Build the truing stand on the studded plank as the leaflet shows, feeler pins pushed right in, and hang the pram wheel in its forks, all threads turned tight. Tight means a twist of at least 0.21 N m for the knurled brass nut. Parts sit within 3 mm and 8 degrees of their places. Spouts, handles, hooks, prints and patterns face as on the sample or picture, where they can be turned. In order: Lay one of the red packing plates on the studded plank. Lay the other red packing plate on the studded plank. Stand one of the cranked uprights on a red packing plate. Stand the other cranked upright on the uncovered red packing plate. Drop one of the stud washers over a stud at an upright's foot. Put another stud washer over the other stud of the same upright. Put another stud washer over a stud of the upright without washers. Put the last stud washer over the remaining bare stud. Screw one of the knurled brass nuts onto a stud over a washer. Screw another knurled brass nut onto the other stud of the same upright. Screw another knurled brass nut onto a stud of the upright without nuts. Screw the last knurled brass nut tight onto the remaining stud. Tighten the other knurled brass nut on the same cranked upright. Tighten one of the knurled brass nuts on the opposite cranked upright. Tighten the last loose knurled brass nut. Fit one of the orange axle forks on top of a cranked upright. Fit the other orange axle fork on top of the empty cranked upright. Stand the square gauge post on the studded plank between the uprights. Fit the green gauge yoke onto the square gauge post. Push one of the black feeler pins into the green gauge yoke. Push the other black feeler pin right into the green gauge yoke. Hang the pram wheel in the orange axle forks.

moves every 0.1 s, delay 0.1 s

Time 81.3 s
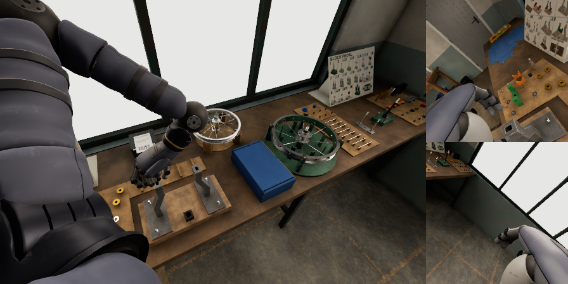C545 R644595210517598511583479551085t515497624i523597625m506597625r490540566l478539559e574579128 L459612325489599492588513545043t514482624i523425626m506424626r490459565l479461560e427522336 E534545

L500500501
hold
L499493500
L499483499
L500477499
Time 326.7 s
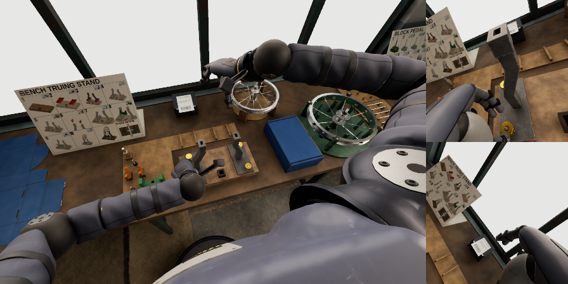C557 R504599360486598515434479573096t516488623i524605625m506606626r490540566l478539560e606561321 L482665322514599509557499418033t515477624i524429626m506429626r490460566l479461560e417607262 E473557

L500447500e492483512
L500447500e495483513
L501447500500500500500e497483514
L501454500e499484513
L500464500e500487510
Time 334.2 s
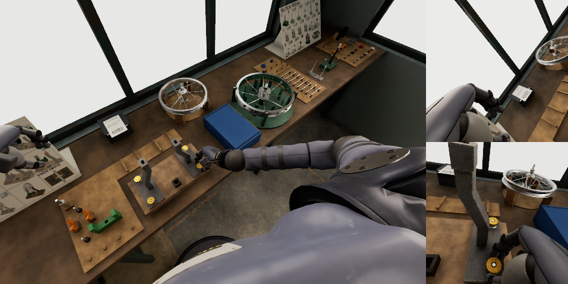C557 R488678338458590486468500595024t515525625i524564626m506565625r490540566l478539560e590604309 L397599306496598520520521404033t515477624i524429626m506429626r490460566l479461560e367557201 E473557

R501501497500519500500t501514497i499492498m500495498r500500499l501500499
R500501497500526500500t503527491i498486495m499490495r500500497l501500497e490523479
R500501497500528500500t504533487i497483494m499484493
R500501498500530500500r500500497l501500497 L500500500
R500500498500531500500t504528490i498484495m499485494r500500497l501500498
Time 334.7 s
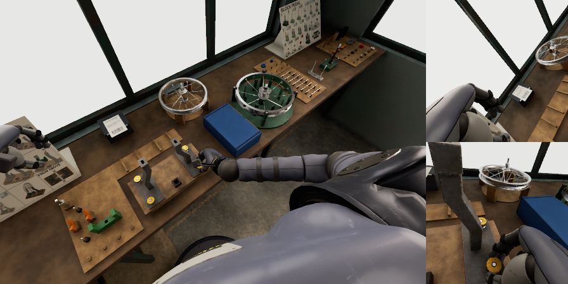C557 R488677337456590500501500600019t514529624i524563625m506564624r490540563l479539557e586612301 L397598306496598520520521404033t515477624i524429626m506429626r490460566l479461560e367557201 E473557

R500500498500531499500t505531487i498483494m499484493l500500498e470523478
R500501498500531499500r500500497l500500498
R499501498500530500500t504525491i497488496m499488495l500500498
R499500498500529500500t504524492r500501497l500501498e465517483
R499500498500526500500t504527490i497487495m499487495l500501498
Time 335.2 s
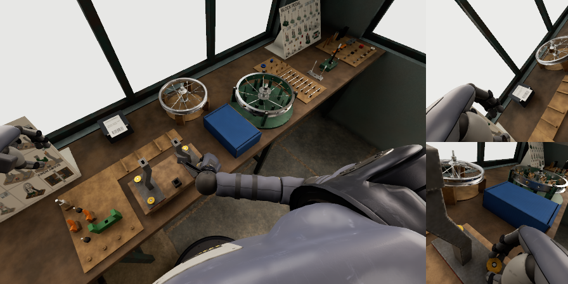C557 R488678337463590524554500584019t514529624i524561625m507563625r490540559l479539554e571625289 L397599306496598520520521404033t515477624i524429626m506429626r490460566l479461560e367557201 E473557

R499501498500523499500t504526491i498487495r500501498l500501498
R499501499500514499500t504524491m499488495r500501498
R500500499500505500500t504527490i498486495m499487495l500501499
R500500500t505530488i498485494m499485493r499501499
Rt505532487i498484494r499502499
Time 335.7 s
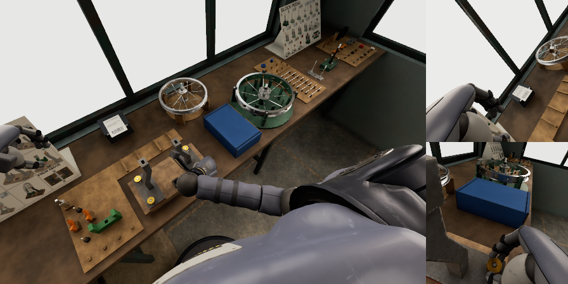C557 R488677337473590535578499562019t514529624i524562625m506563625r490541556l478541551e559629284 L397598306496598520520521404033t515477624i524429626m506429626r490460566l479461560e367557201 E473557

Rt503524491i498488495m500488495r500501500
Rt501508498i499496499m500496499
Rt500499500i499501500m500501500r501499500
Rt500498500i500502500m500502500r500499500
Rt500497500i500503500m500503500
Rt500497500i500504500m500504500
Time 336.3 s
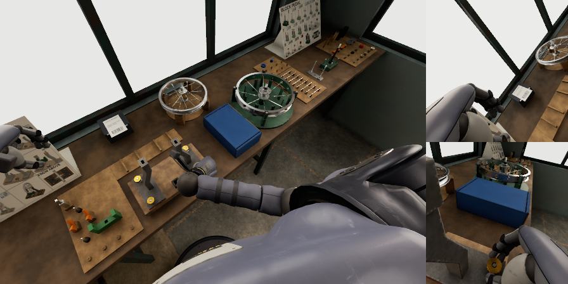C557 R488677337473590534578500563023t514526624i524563625m506564625r491542556l478541551e558629284 L397598306496598520520521404033t515477624i524429626m506429626r490460566l479461560e367557201 E473557

Rt501496500i500507500m500507501r500499504l500498504
Rt501498500i500505500m500507501l500499503
Rm500507501r500499506l501499506
Rl501499504
Rr500500504l501499504
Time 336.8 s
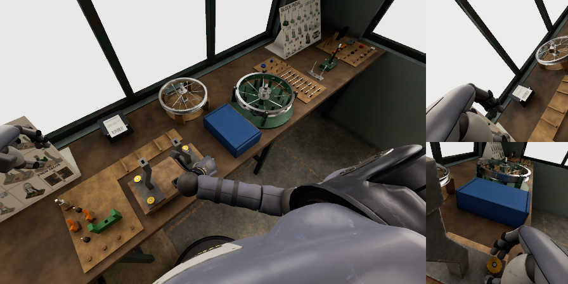C557 R488677337473590534578500563033t515523624i524570625m506572625r490540561l478540555e558629284 L397598306496598520520521404033t515477624i524429626m506429626r490460566l479461560e367557201 E473557

Rm500498500r500500502l500500502
R500500500500498500500m500497500r500500502l500500502
R501500501500488500500m500497500r500500502
R502500501499477500500e531490514
R503501502499469500500
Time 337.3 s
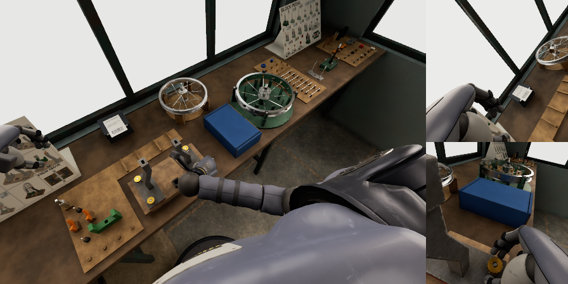C557 R488677337470590532573500568033t515523624i524570625m506572625r490540565l479539560e561628285 L397598306496598520520521404033t515477624i524429626m506429626r490460566l479461560e367557201 E473557

R502500503500466501500
R502500503500464501500e541476525
R501500502500463500500
R500500502499464500500
R499500502499465501500m500499500e524469529
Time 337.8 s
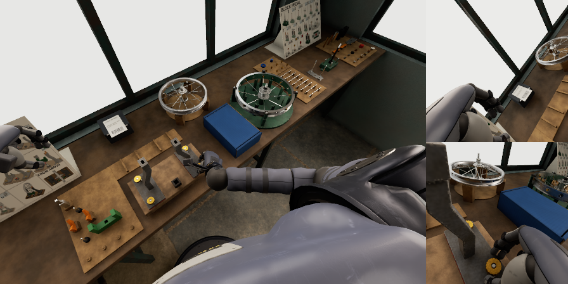C557 R488678338458590509520500598033t515523624i524570625m506572625r490540566l479539560e582617297 L397598306496598520520521404033t515477624i524429626m506429626r490460566l479461560e367557201 E473557

R499501502499467501500
R499501502500471500500
R499501502500482500500
R500501501
hold
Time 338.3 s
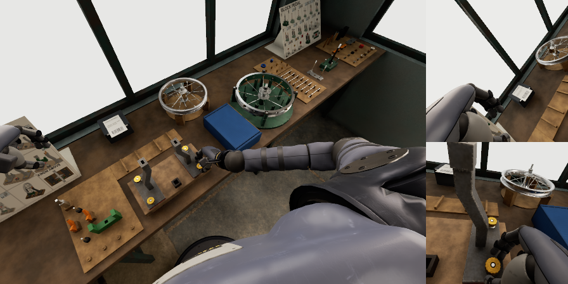C557 R488678338459590486468500595032t515523624i524570625m506569624r490540566l479539560e590604309 L397599306496598520520521404033t515477624i524429626m506429626r490460566l479461560e367557201 E473557

Rm501502502
Rt500503500i500496500m500498501
R499501499500501501500t500504500i500495500m500496501
Rt500504500i500495500m500495500
Rt500504500i500495500m500495500
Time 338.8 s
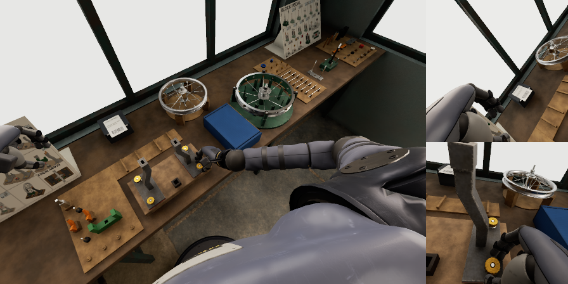C557 R488677338458590486467500595028t515525624i524567625m506568625r490540566l479539560e590604309 L397599306496598520520521404033t515477624i524429626m506429626r490460566l479461560e367557201 E473557

R500502499499501500500t500501500i500495500m500495500
R500501499t500499500i500499500m500495500
R500502499500503500500t501507499i499497499m499497499
R500502498500510500500t502521494i498491497m499492496r500500497l500500498
R500502497499519499500t503532488i498485495m499488494l501500497
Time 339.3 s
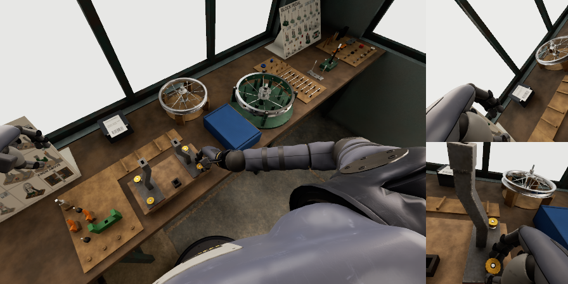C557 R488677337458590487469500595023t515526624i524563626m507563625r490540566l479539560e590605308 L397599306496598520520521404033t515477624i524429626m506429626r490460566l479461560e367557201 E473557

R500501497499526500500t504533487i498484494m499487494r500500497e488522480
R500501498500529500500i497483494m499486494r500500497l501501497
R499501498500531500500m499485494
R499501498500532500500t507531487i497483493r500500497l500500498
R499501498500532500500r500500497l500500498e469525477
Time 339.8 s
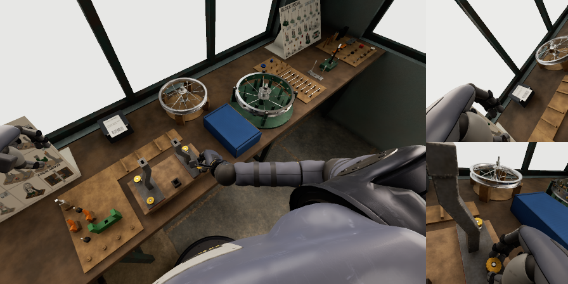C557 R488678337456590505512501599018t512530624i524563625m505562624r491540561l479540555e584616298 L397598306496598520520521404033t515477624i524429626m506429626r490460566l479461560e367557201 E473557

R499501498500532499500
R499501498500531499500t508531487r499501497l500501498
R499501499500530500500
R499501499501529500500e464513484
R499501499501526500500t510531487i496483493m500485493r500501499l500501498
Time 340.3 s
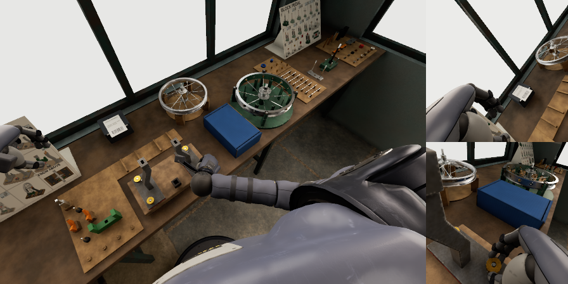C557 R488677337465590526561500579017t511530623i525562625m506563625r490541557l479541553e567627286 L397598306496598520520521404033t515477624i524429626m506429626r490460566l479461560e367557201 E473557

R500501500500516500500
hold
Rt512530487i496482493r500502499
R501501500
hold
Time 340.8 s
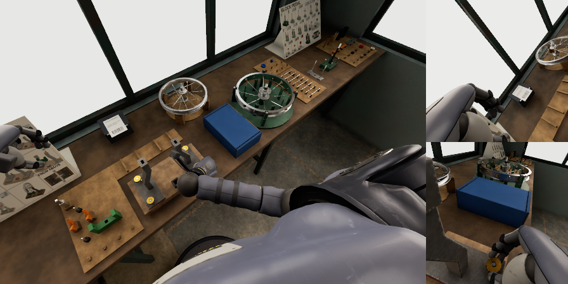C557 R488677336472590534578500563017t511530623i525562625m507563625r490542556l478542551e559629283 L397598306496598520520521404033t515477624i524429626m506429626r490460566l479461560e367557201 E473557

hold
Rt506518495i497490497m499491497
Rt500502500i500499500m500499500
Rt500499500i500501500m500501500
Rt500498500i500502500m500503500
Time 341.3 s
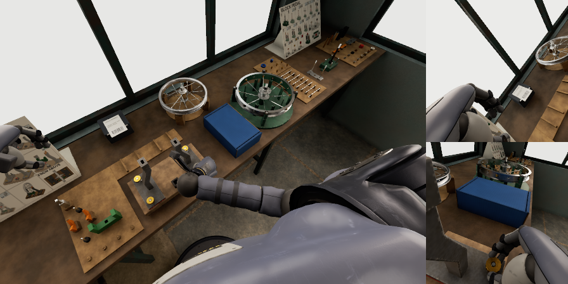C557 R488677336472590534578500563019t512529624i525563626m506563625r490543556l478542551e559629283 L397598306496598520520521404033t515477624i524429626m506429626r490460566l479461560e367557201 E473557

Rt500497500i500503500m500504500
Rt501495500i500507500m500507501r500499502l500499501
Rt502495500i499505500m500508501r500498504l500499503
Rm500508501r500497505l501498506
Rt502499501m500506501r500499506
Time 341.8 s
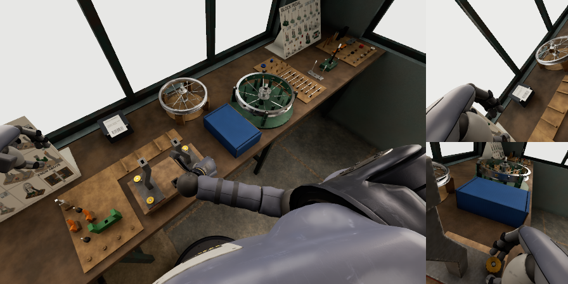C557 R488678336472590534578500563031t513524624i525570626m507568625r490542558l478541552e558629283 L397598306496598520520521404033t515477624i524429626m506429626r490460566l479461560e367557201 E473557

Rm500505501
Rr500500504l500500502
Rm500499500l500500502
R500500501500496500500m500497500
R502500502500485500500m500496500r500500501l500500502
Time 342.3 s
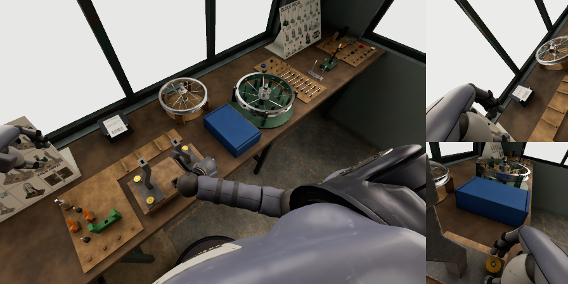C557 R488678336473590534578500562035t515522625i524570626m507574626r490540565l479539558e558629283 L397598306496598520520521404033t515477624i524429626m506429626r490460566l479461560e367557201 E473557

R503500503501476500500
R503500502501471500500e539485519
R502500502500468500500
R502500503499468500500
R501500502500469500500
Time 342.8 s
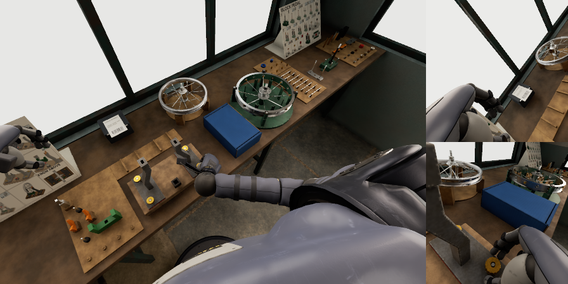C557 R488678337461590521546499589033t515522625i524570626m507571625r490540566l478539560e574623290 L397598306496598520520521404033t515477624i524429626m506429626r490460566l479461560e367557201 E473557

R500499502500471501500
R500500501500478501500e519480520
R500500500500489501500
R499501500
R499501500499499500500
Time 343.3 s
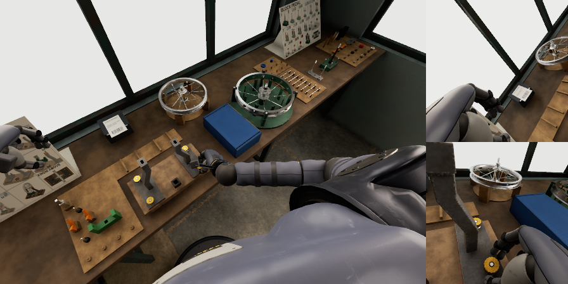C557 R489678337456590503505499600033t515522625i524570626m507571625r490540566l478539560e586614299 L397598306496598520520521404033t515477624i524429626m506429626r490460566l479461560e367557201 E473557

hold
hold
R497501499t500506500i500494500m500495500
R496501499499499499500
Rt500506500i500493500m500495500
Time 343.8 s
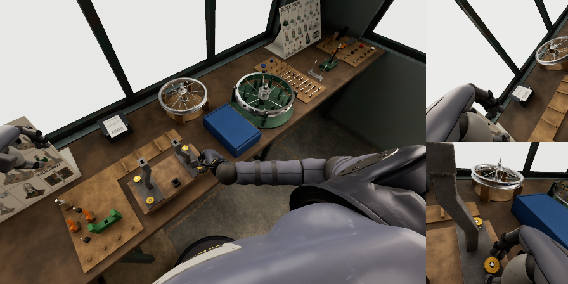C557 R488678337456590502504500600029t515525625i524567626m506570625r490540566l478539560e586613300 L397598306496598520520521404033t515477624i524429626m506429626r490460566l479461560e367557201 E473557

R497502498t500501500i500493500m500495500
Ri500493500m500494500
R497503498499501501500t501501499i500498499
R498503498499508500500m500494500
R499502497500517500500m500495500
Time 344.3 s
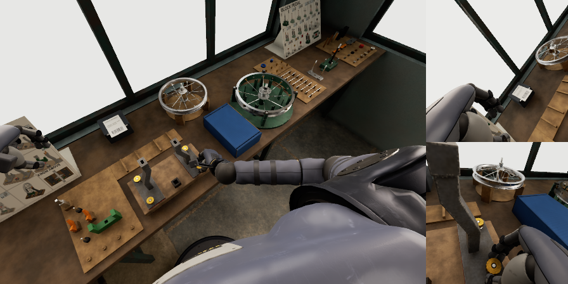C557 R488677337456590502504500600023t514525625i524562626m506565625r490540566l478539560e585613300 L397598306496598520520521404033t515477624i524429626m506429626r490460566l479461560e367557201 E473557

R500502496500523500500m500498500
R500502496499525500500t502514497i498493498m499495498r500500499l500500499
R500503497499526500500t503526492i497487496m499489495r500500497l501500497
R500503497500527499500t504533487i497482493m499483492e469518482
R501502497500528499500r500500497l501501497
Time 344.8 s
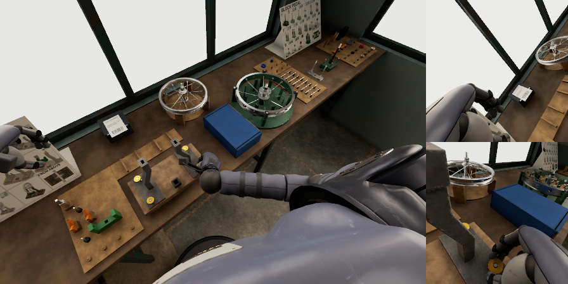C557 R487677337460590519544500590018t514530624i524561625m507565626r490540564l479539558e576622291 L397598306496598520520521404033t515477624i524429626m506429626r490460566l479461560e367557201 E473557

R501502497499527499500m498481491r500500497l501500498
R501502497499525500500l500500498
R502502497500522499500t509529488m497479490r500500497l500500498
R503503497500514499500e482504494
R503503497t511529488i496485494r500501497l500501498
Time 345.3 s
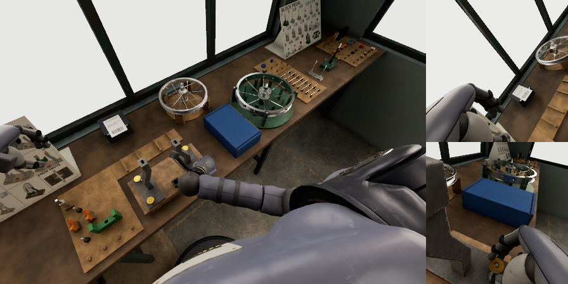C557 R487677337471590534576500565016t510531623i525559625m506566626r491540560l479540554e560629283 L397598306496598520520521404033t515477624i524429626m506429626r490460566l479461560e367557201 E473557

hold
Rt512530488l500501498
Rt510523492i497489496m500484493
R501502498t503508498i499496499m500494498l500500501
R499501499500501500500t500499500i500501500m500501500r500500501
R499501500500500500500t500498500i500501500m499502500
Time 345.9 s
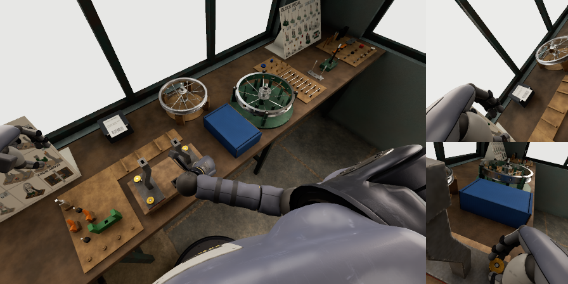C557 R487677337472590534577500564017t510531623i524559625m506567626r491541557l479541552e558629284 L397599306496598520520521404033t515477624i524429626m506429626r490460566l479461560e367557201 E473557

R500501500500499500500t500497500i500502499m499503500
R503502499499490500500t500496500i500503499m499503500
R506503498499480500500t503494501i500510500m500506500r500500502l501499502
R507503499499473500500t504495501i500511500m501506500r500500504l500499504e540487516
R506502501499470500500t504497500i499507500r500499503l500499504e541482521
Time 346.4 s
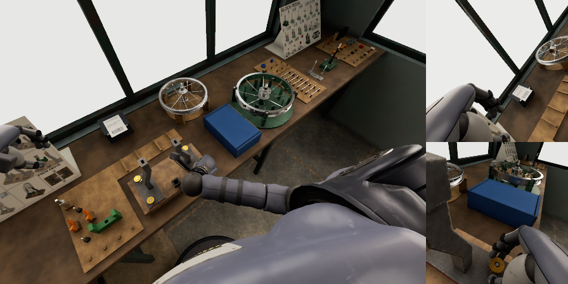C557 R487677337467590529566500575027t510525623i524565625m505569625r491541559l479541554e564628285 L397599306496598520520521404033t515477624i524429626m506429626r490460566l479461560e367557201 E473557

R504502503499469500500t503499500i499501500m501506500r499500502l500499504e538479522
R502501504500468500500m501505501r499500502e534477522
R500500503500470501500m500498501e529477522
R501499502500474501500m500496500r500500502
R500499500500484501500m500495500r500500502
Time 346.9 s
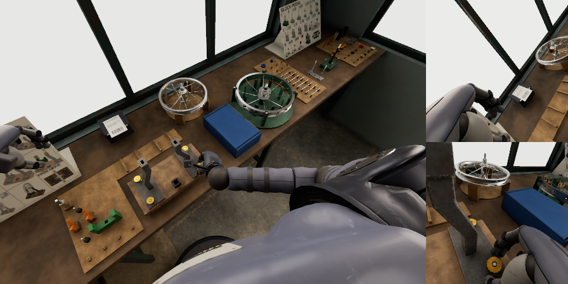C557 R488678337457590507517500599036t515522624i523571625m506576625r490540563l478539559e582617296 L397599306496598520520521404033t515477624i524429626m506429626r490460566l479461560e367557200 E473557

Rm500495500r500500502
Rm500494500
hold
Rt500503500i500497500m500494499
Rt500504500m500493499
